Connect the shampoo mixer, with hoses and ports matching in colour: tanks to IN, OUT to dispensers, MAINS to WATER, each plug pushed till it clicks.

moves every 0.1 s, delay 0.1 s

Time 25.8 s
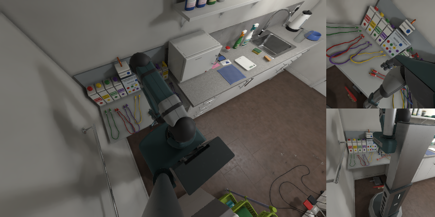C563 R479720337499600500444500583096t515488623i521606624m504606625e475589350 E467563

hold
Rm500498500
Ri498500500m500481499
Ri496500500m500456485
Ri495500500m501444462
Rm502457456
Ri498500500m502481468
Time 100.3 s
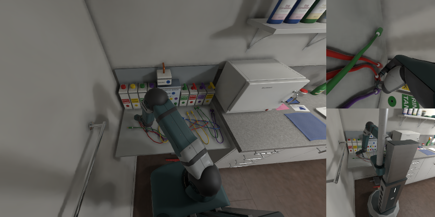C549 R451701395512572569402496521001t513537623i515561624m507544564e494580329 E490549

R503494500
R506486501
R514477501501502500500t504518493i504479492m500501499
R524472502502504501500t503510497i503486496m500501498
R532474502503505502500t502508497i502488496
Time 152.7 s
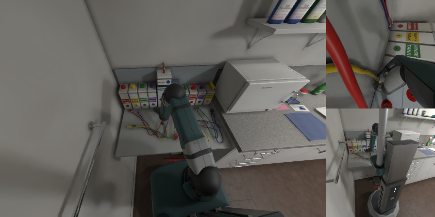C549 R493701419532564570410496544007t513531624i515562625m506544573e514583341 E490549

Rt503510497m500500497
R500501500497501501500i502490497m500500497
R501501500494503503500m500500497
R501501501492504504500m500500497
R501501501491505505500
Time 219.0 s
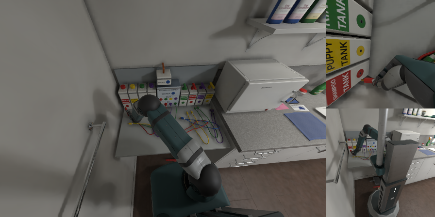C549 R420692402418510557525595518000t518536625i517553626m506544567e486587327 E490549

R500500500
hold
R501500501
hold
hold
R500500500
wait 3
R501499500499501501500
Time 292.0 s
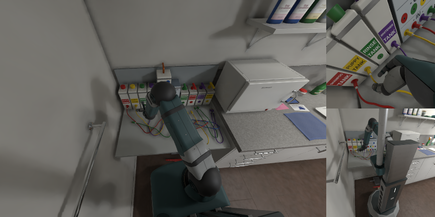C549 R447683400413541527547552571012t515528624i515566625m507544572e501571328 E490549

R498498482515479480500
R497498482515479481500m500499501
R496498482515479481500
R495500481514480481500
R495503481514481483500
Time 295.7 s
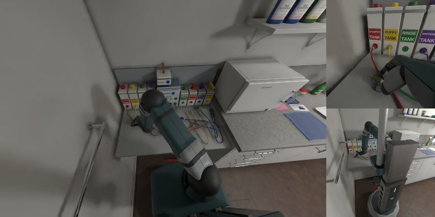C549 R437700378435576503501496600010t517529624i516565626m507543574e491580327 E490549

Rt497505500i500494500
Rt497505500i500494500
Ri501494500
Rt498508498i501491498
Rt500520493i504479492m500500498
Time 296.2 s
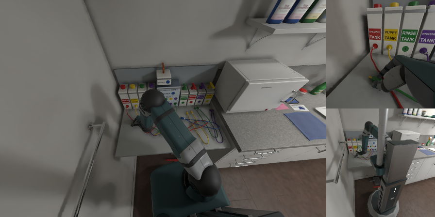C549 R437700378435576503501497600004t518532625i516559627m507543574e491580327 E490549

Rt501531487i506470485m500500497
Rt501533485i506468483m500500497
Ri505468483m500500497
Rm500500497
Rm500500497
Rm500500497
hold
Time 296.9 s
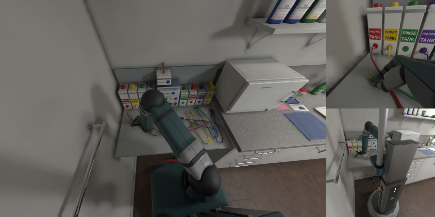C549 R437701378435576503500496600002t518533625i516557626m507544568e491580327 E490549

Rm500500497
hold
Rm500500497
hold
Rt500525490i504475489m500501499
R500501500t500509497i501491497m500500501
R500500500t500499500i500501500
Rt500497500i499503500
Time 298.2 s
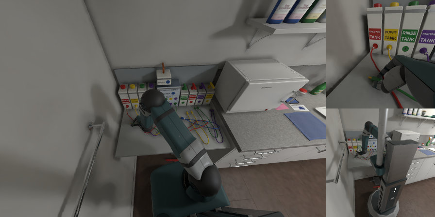C549 R437700378436576503500497600003t517532625i516558626m507544571e491580326 E490549

Rt499516495i502484494
Rt499518494i503482493m500500497
Rt500520493i504481492m500500497
Rt500522492i504479491m500500497
Rt500523492i503478491m500500497
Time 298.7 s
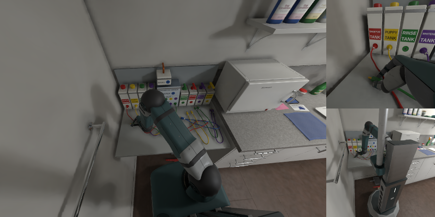C549 R437700378436576503500497600002t517533625i518558626m506544566e491580326 E490549

Ri501478490
Rt501522492m500501498
hold
hold
hold
R500500501t503530487i506471486
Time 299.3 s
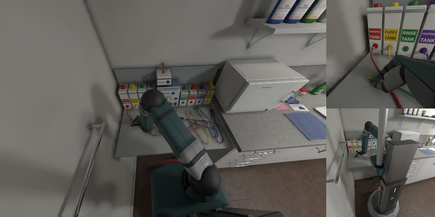C549 R437700378436576503500497600003t517533625i516558626m506545563e491580326 E490549

R501497501t503531486i506470484
R502489503500501500500t503532486i506469484
R504481505498503502500t502525490i505475489m500501499
R508477510493510507500t500518494i503482493
R512477515487516511500t500516495i503484494
R514481518484520513500
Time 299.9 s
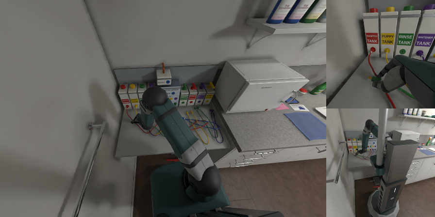C549 R439694380433574504507501600003t517533625i516558626m506545563e494574325 E490549

R514486517483521514500
R513490516483522515500t501519493i502481492
R513492516484522515500t502518494i502482493
R514495516484522515500t502521493i503479492
R514496516484523515500t503524491i504476490
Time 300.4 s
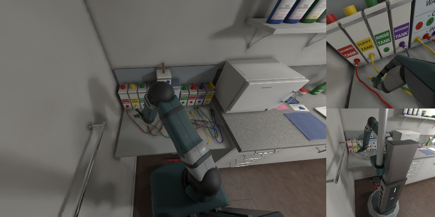C549 R445686389419557512538535586003t515533625i516558626m506546562e500569325 E490549

R513497516484523515500t503527490i505473488
R512497516485523514500t504529488i506471486
R512499516485523514500t505532486i505468483
R512500516485524514500
R512502517485524514500
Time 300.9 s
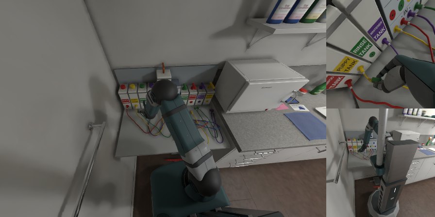C549 R451684397415541533553568552002t514534624i516558626m506546562e503568326 E490549

R511503518486524513500
R511507520487524513500
R511511521488523512500
R509516518492516508500
R506516514496508503500t506525490i505475488
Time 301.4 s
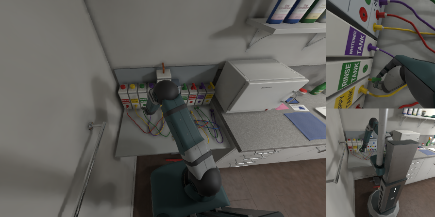C549 R456687408426533559547588510002t514534624i516558626m506546562e504571329 E490549

R504512507499503501500t505518494i503482493
Rt505516495i503484494
Rt502516495i503483494
hold
R500500501
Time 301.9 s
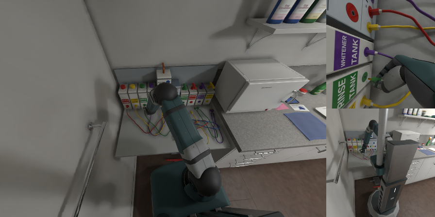C549 R458691412430533563545589504003t515533625i516558626m506546562e503576332 E490549

hold
hold
hold
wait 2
R500499500
R500499500499501500500
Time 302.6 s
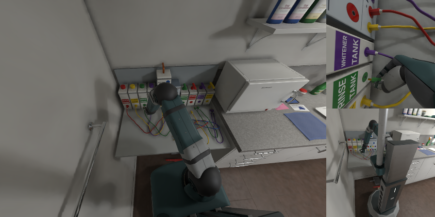C549 R458691412430533563545589504003t514533625i516558626m506546562e503576332 E490549

R500499500499502501500
R500499501499503501500
R501499502498503502500
R501499502498503502500
R501499501498503502500
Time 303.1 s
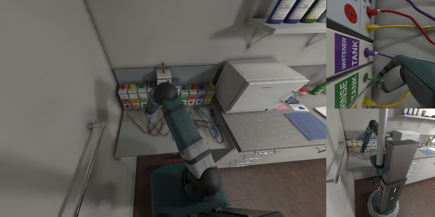C549 R458691413432533565543590500003t514533625i516558626m506546562e503576332 E490549

R500498501498503502500
R500498502498503501500
R500499502499502501500
R501500502499502501500
hold
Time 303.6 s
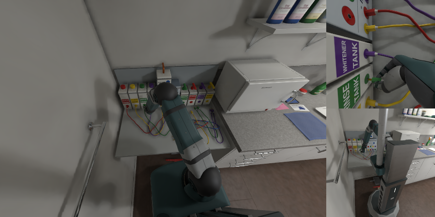C549 R458690413434533567541591495003t514533625i516558626m506546562e503575332 E490549

R499501502
R498502503
R498502504
R499502504
R500501504
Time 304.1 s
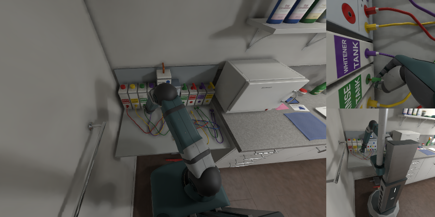C549 R458691415434533568541591494003t514533625i516558626m506546562e503577333 E490549

R501499504
hold
Rt504519494i503479492
Rt505522492i504476490
Rt505525490i505474488
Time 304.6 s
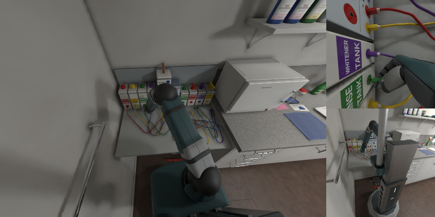C549 R458691416435534568541591494003t513534624i516558626m506546562e503577333 E490549

Rt506528488i506471486
Rt506531487i506469484
Rt506532486i506467483
hold
R499499502t507535483i507465480
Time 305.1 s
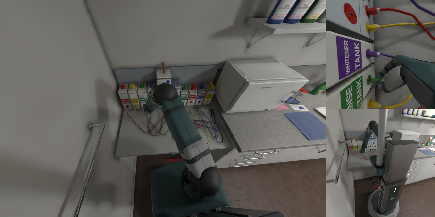C549 R458691416435534568541591494002t513534624i516558626m506546562e503577333 E490549

R499498504t507537481i507462478
R498497507t508538481i508462477
R498497509
R497497509
R498498506
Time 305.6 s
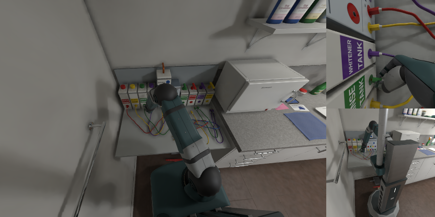C549 R458691417435534568541591494002t512535624i516558626m506546562e503578334 E490549

R499499503501500501500
hold
hold
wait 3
R499499501t505520493i504479492
R500500500t500501500i500499500
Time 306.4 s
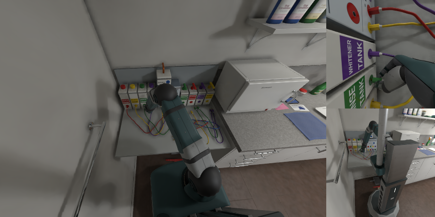C549 R458691418435534568541591494002t512535624i516558626m506546562e503578334 E490549

R500500500t500498500i499502500
R500499500t499496499i496504499
R500499496502497499500t501493500i498508499m500500502
R500499490503494497500t502493500i498507499m500497504
R501499487504493497500t502497500i499504499m500498508
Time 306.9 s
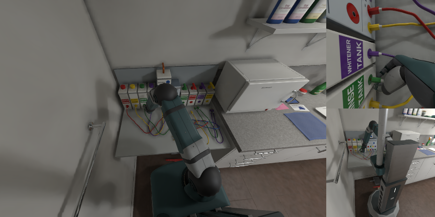C549 R458691416433533567542591497011t513529624i516564626m506545563e503577333 E490549

R501500488504493497500t502501500m500499504
R501500493i500499500m500500503
Rm500500502
Ri500498500
Rm500500502
R500500500m500500502
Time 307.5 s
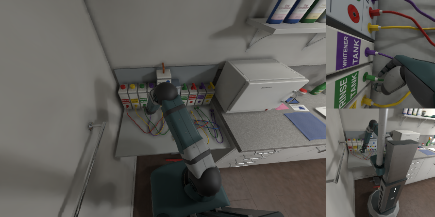C549 R458691412430533563545589504011t515528624i515566625m507543571e504575332 E490549

Rm500500502
Rm500500502
Rm500500502
hold
R500501500m499501502
Rt500505500i500495500
R501501500
Ri501495500
Rt500504500i501495500
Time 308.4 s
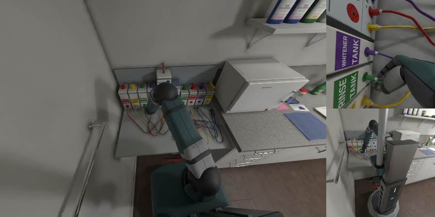C549 R458691412430533563545589504005t515532624i515562625m506544574e504576332 E490549

R500500500t500504500i501495500
Rt500504500
Rt500503499i500496499
Rt501515495i502484494m500500498
Rt503524490i505475489m501500497
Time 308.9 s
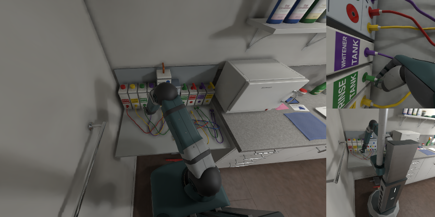C549 R458691412430533563545589504000t515536624i516557626m506544574e504576332 E490549

Rt503525489i505475488
Rm500500497
R499499502t502523490i504477489m500500497
R499499504t502521491i504479490m500500497
R499498505t502519492i504480491m500500497
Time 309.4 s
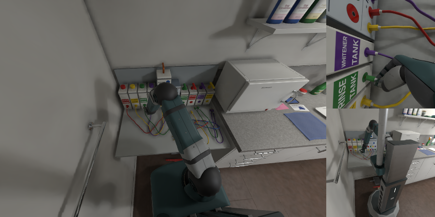C549 R458691412430533563545589503000t516538624i517555625m506544570e503576332 E490549

R498497507t501518493i502482492m500500497
R498497508t501517494i503483493m500500497
R498497509m500500497
R498497510t502516494m500500497
R497497511i503484494
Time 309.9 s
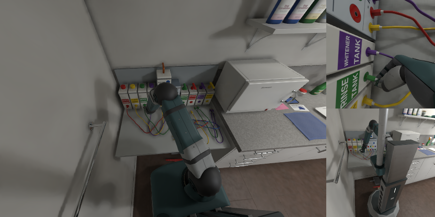C549 R458690413430533563545589503000t515538624i516556625m507544565e503576333 E490549

R497497512t502515495m500501498
R497497513
R497496514502501501500
R497496515
Rt504513496
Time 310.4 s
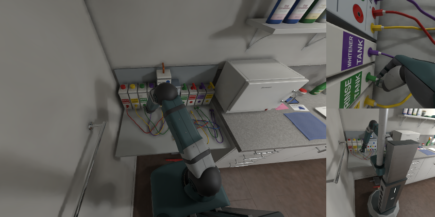C549 R458690415430534563545589503000t512539623i516557626m507545563e504576333 E490549

R497495512t504512496i503484494
R496496512t504510497i503485495
R495497512502500501500t504509497i502486495
R496498512t504508497
Rt504507498i502487496
hold
R497497510t504509498i502487496
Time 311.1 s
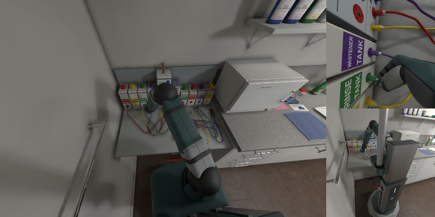C549 R458690415430534563546589503000t512539623i516557626m507545563e503577334 E490549

R498499504t504504499i502492497m500500502
R500501497t503496500i500501498m500499503
R500502495501499500500t503490501i499507499m500499509
R500501496t502489501i499508500
R501500496
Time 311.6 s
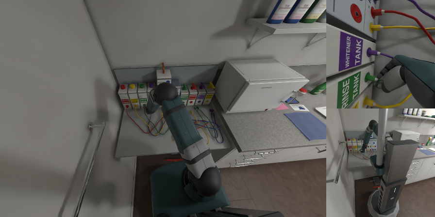C549 R458691413430533563545589504003t515534624i516561625m507544569e504576332 E490549

R501500496t500496500m500499503
Rt500499500m500500502
hold
R500500500
hold
hold
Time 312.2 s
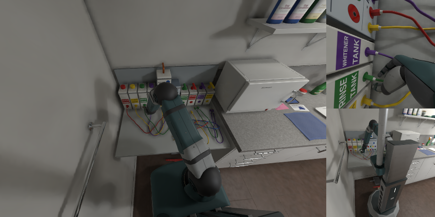C549 R458691412430533563545589504012t515528624i515566626m507544574e504576332 E490549

Rt500499500
hold
R504497497
R512492493500501500500
R522488485497502498500
R530487475492502495500
R534488468488500492500
R536489465484499490500
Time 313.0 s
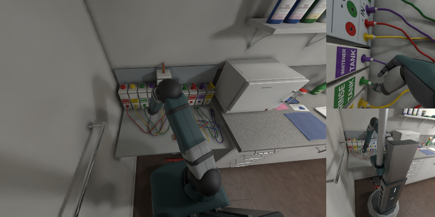C549 R466687406432538563548588499012t515527624i515566626m507544574e507568329 E490549

R535492464481499488500
R534494463479498488500
R534495463477498488500
R533496463476498489500
R533498463475498489500
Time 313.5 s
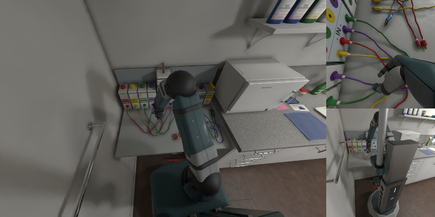C549 R485684387441568544564572474012t515527624i515566626m507544574e516556321 E490549

R533499463474498490500
R532500464473498491500
R532501463472498492500
R532502463472499493500
R532503463472500494500
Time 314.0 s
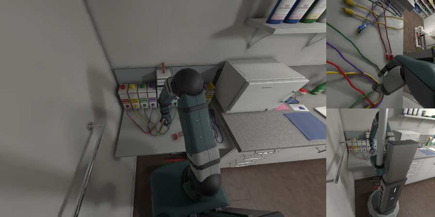C549 R504684364455589502576539448012t515527624i515566626m507544574e522556324 E490549

R531505463472501496500
R531507462473502497500
R531508462474504498500
R531509462475505499500
R526510467480505500500
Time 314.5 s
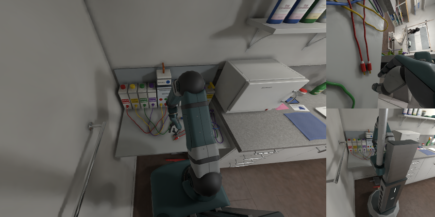C549 R520687346460585466575509435012t515527624i515566626m507544574e527563332 E490549

R519510475489505500500
R510507485495503500500
R503503493
hold
hold
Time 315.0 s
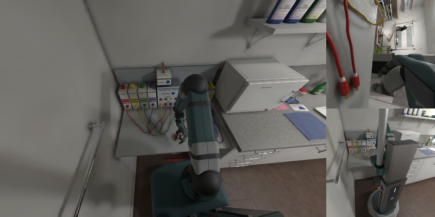C549 R528690334457576452571496429012t515527624i515566626m507544574e532570337 E490549

hold
hold
R500500501
R500500502501500500500
R500500505502501498500
R500500508503503497500
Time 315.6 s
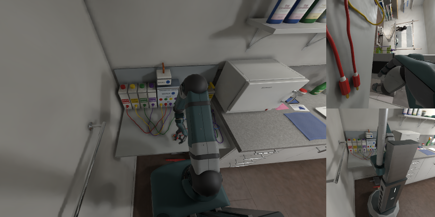C549 R528690335457577453571497429012t515527624i515566626m507544574e532569337 E490549

R500501511504503496500
R500503513504504496500
R500505515503503496500
R500508515502502498500
R500513513501501499500
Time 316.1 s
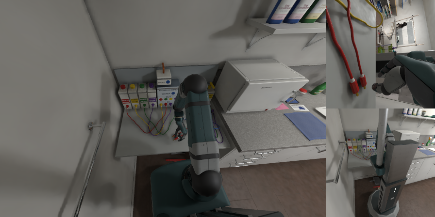C549 R528692341460582460567496426012t515527624i515566626m507544574e532570338 E490549

R500516511
R500515507
R500511503
R501506499
R502502497
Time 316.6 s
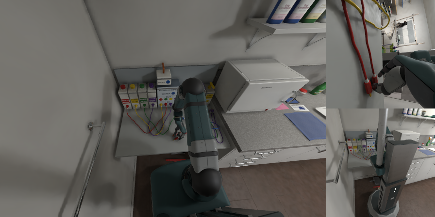C549 R528698345460583461566496425012t515527624i515566626m507544574e532577342 E490549

R502500496500501500500
R502501496
R501505497
R501509499
R500507500
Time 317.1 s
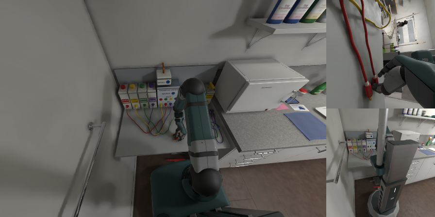C549 R529700344460583461565496424012t515527624i515566626m507544574e533577342 E490549

Rt502505500i500494500
hold
Ri501494500
Rt502505500i501492499
Rt502504500i501491499
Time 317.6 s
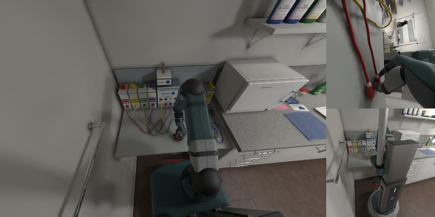C549 R529701344460583461565496424008t513531624i515564626m507544574e532578343 E490549

R500504500501500500500t502504500
Rt502500500
Rt503511497i503485495m500500499
Rt504522492i505474489m500500497
Rt505530487i507466483
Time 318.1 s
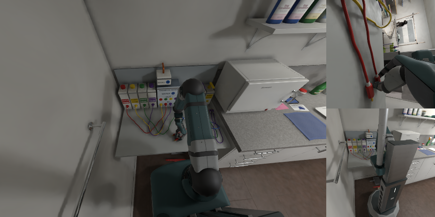C549 R529700344460583461565496424004t513533624i515561627m507544574e532578343 E490549

Rm500500497
Rt505529487m500500497
Rm500500497
Rm500500497
hold
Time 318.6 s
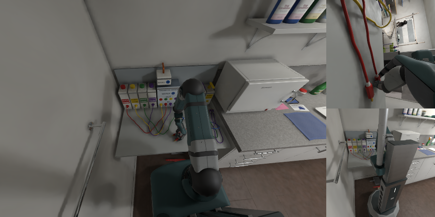C549 R529700344460583460565496424001t514536624i515560626m507544569e532578343 E490549

Rt504528487m500500497
hold
hold
R500503501m500500497
R499501501
R495497498501498500500
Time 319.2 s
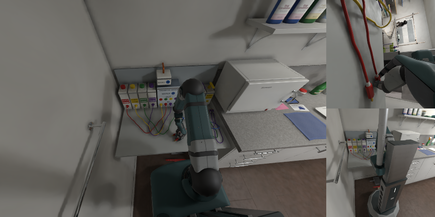C549 R529700344460583461565496424001t513536624i515560626m507544565e532578343 E490549

R490490493501496500500
R485479487500493501500t504526489i506470485m500501499
R481470483500491501500t503518493i504477490
R480466481498489502500t502512496i503483494
R482465480497488504500
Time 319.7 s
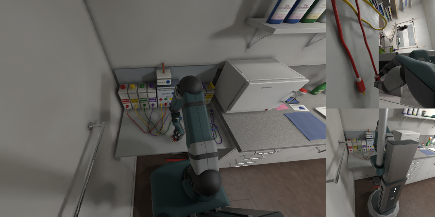C549 R523693339463583458572497430002t513535624i517559626m507545563e527570337 E490549

R484466480496487506500t504515495i499482493
R485465480494487507500i501482493
R486465481493486508500
R486465481492485509500t504519494i502479492
R486465481491485509500t504522492i504477490
